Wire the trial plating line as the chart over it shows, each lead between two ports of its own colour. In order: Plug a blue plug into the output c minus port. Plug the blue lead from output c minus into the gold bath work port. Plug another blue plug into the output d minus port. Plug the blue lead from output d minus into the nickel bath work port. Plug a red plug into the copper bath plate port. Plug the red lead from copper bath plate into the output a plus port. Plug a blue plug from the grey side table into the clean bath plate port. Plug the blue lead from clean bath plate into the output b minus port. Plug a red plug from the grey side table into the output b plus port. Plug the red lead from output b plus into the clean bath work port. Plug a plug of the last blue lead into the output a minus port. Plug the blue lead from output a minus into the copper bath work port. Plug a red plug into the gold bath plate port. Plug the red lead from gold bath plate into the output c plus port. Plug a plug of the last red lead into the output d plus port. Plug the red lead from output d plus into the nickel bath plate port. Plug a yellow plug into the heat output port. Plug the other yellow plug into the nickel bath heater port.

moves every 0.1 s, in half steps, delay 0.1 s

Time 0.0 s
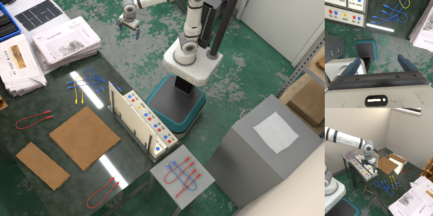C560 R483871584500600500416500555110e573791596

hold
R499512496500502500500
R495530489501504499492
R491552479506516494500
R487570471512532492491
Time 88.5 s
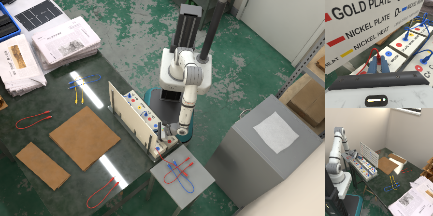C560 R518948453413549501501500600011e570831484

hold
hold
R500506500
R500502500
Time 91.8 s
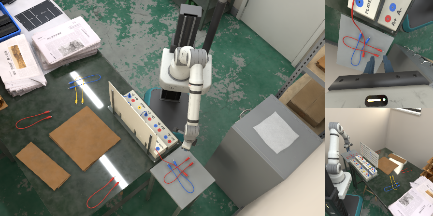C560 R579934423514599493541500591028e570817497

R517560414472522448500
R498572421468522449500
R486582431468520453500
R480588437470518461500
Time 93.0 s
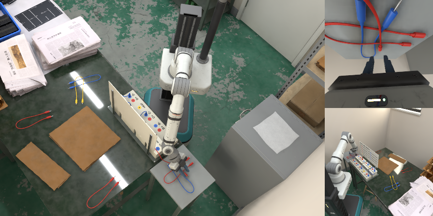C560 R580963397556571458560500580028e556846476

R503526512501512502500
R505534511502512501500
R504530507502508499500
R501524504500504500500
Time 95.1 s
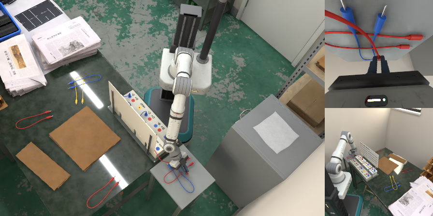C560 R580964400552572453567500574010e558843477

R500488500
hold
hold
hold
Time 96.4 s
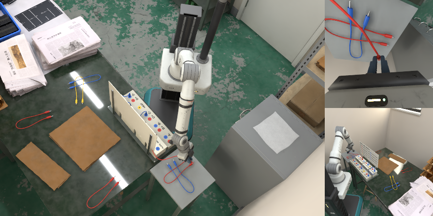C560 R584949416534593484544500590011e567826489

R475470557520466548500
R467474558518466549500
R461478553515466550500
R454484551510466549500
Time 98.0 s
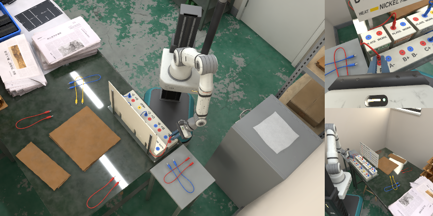C560 R555950449434571477466499594011e587821495

hold
R498500501
hold
R502504501
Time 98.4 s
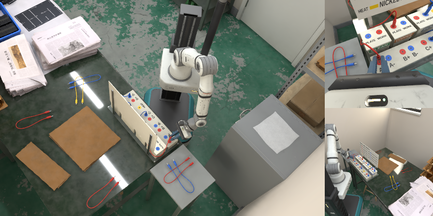C560 R555950449434571477466499594011e586821495

R504506501
R504510501
R502512501
R501512502
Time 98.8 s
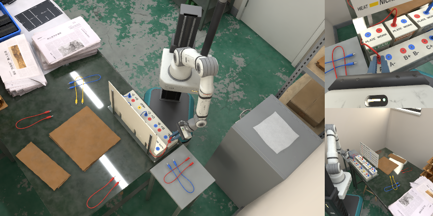C560 R555952449434571477466499594011e587822494

R500510500
R500508500
R500510500
R501512502
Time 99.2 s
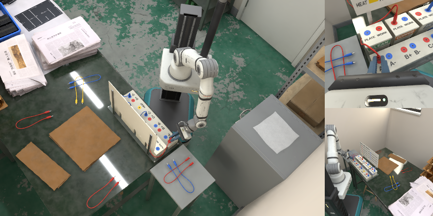C560 R555954449434571477466499594011e588824492

R500512500
R498516501
R498516501
R498518501
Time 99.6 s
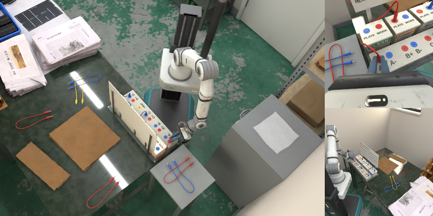C560 R555956449433571476466500594011e588826491

R500522500
R500522500
hold
R500506500
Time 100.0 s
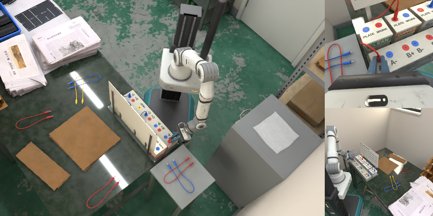C560 R555958449432570476466499594011e589827489

R500502500
R500498500
R500496500
hold
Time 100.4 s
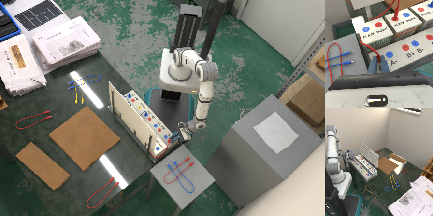C560 R555958449434571477466499594011e588827490

hold
R500498500498500501514
R500496500
R507480504
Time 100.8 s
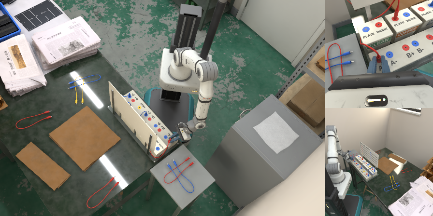C560 R555957449434571476466500594022e588826490

R519456507500498500500
R532424511503492495500
R544404514505486488500
R550408515511472480500
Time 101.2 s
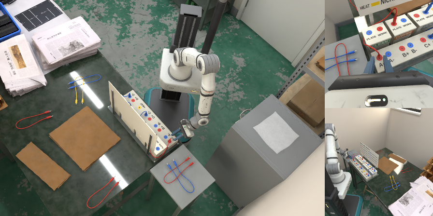C560 R561944451438574474461500592025e588815502

R555426511515460473500
R557440509520454469500
R557446509522456469500
R554452505523458472500
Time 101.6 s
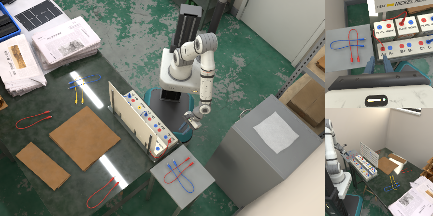C560 R572930453462588470436499577025e582801522

R551458502522460477500
R547466489523462479500
R538478474525462480500
R515502458528460481500
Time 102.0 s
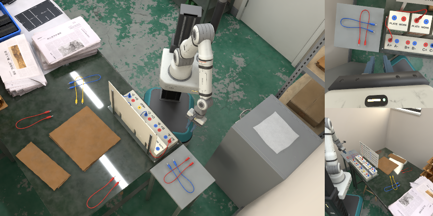C560 R582923451483596478418499557025e579799527

R489526449532456482500
R472542446534454482500
R465548446535452486503
R462550449536452489500
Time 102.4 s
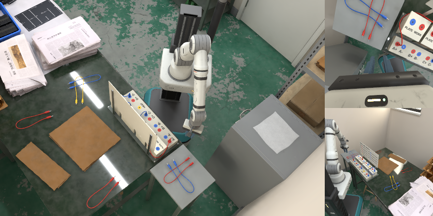C560 R578930441499600498404499528025e574807510

R460548449538452493500
R460548447538452495500
R460548447539452499500
R460550449538452503500
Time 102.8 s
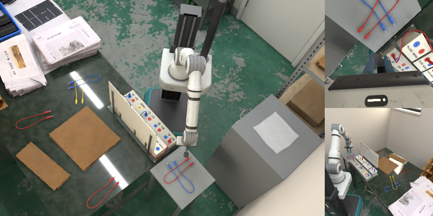C560 R570940430498597526400500494028e571826489

R458548450538452508500
R458548450536452510500
R460550447537454512500
R460558447534456515500
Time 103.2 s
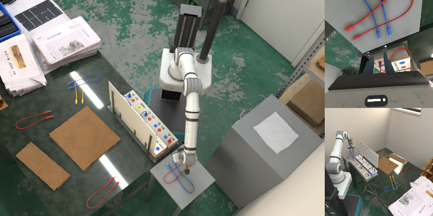C560 R561950419480586547408500461028e572852472

R462562449528460517500
R472560462518472513500
R484550480509486508500
R491530492
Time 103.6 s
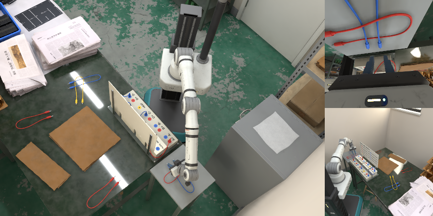C560 R556962412463576554418500443028e574878465

hold
hold
hold
hold
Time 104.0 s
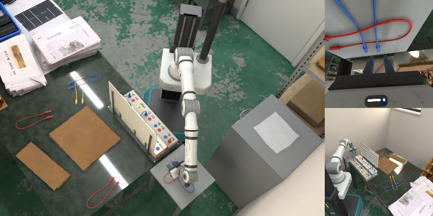C560 R555963411463576553418500443028e574880465

R502516499500498500495
R501532498500496500500
R500538500
R499532502
R501524502499498498500
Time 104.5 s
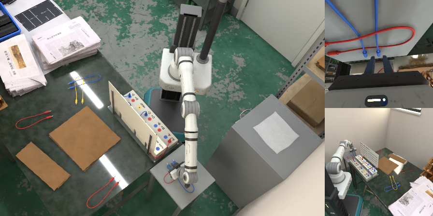C560 R555969411462576553419500442023e575884464

R501518498
hold
hold
hold
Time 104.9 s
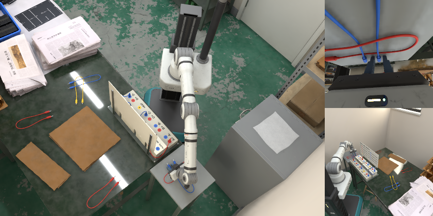C560 R555972411462576552419500441023e575887464

R500500500500500500477
hold
hold
hold
hold
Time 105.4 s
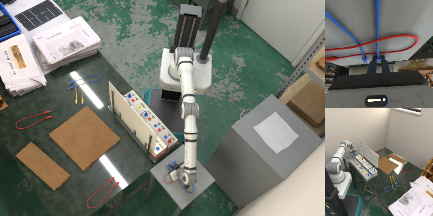C560 R555972411462576552419500441011e575887464

hold
R498496501
R498488501
R500478500
R501468502
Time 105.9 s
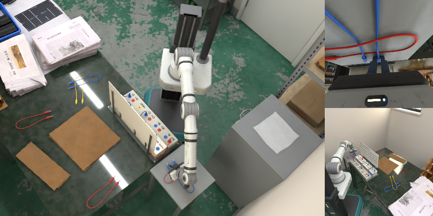C560 R555971411462576552419500441011e575885464

R501464502
R500466500
R500476500
hold
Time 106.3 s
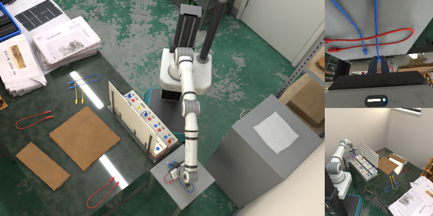C560 R555964411462576552419500441011e575879465

hold
hold
R501488502
R501474504498502501500
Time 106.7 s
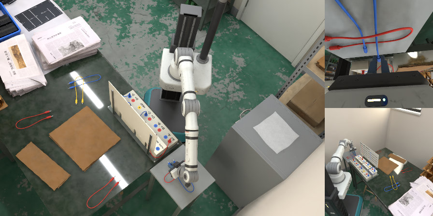C560 R555963411462576552419500441011e575879465

R504456507495506497500
R505448511490510495500
R505442511487516491500
R508440512483520490500
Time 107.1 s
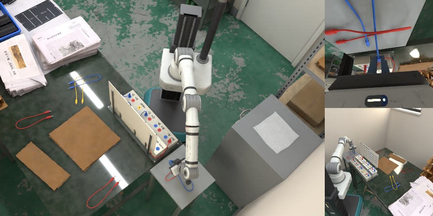C560 R556953413468580550416499446011e573865468

R510430514480522489500
R513418515480522487500
R515402516476526488500
R516392518469530488500
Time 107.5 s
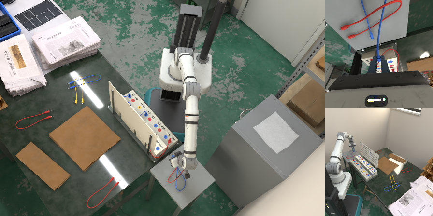C560 R559937416482589541408499461011e570844476

R518384518463536488500
R517382516459540489500
R515386510460540491500
R515392508461538495500
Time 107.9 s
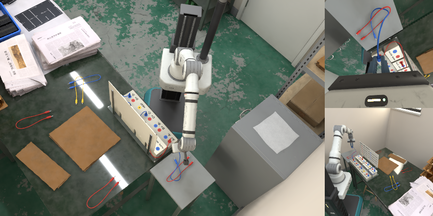C560 R562914418497598517401499487011e568820494

R515400508464534498500
R512408507466532499500
R511412503468532503500
R509412502468532505500
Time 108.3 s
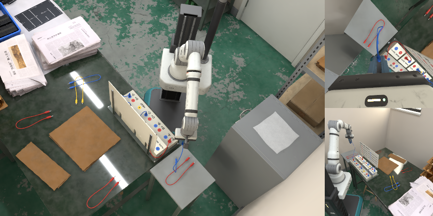C560 R564894420499600493401500511011e569806512

R510414499469528507500
R508420493471528506500
R515432479471528508500
R523446464472528510500
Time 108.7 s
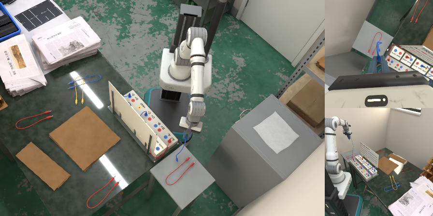C560 R567878418491596473405500532011e571799525

R530462452472528512500
R532476445472528512500
R531486443473528514500
R533488442473528516500
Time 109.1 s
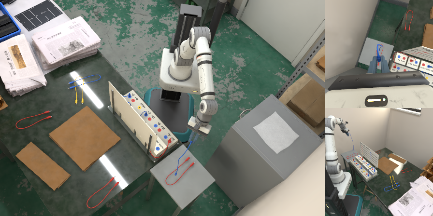C560 R573872408476588459414499550011e576800523

R539492432474528518500
R544498423474528518500
R547510420478526517500
R545518425482522516500
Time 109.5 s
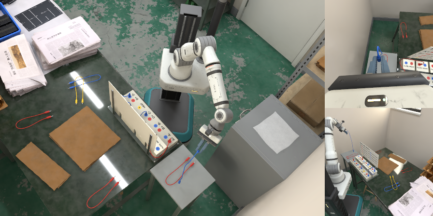C560 R582872393457576452425500566011e585808510

R537520435484518515500
R532520445486516515500
R528518452489514512500
R527520457490512509500
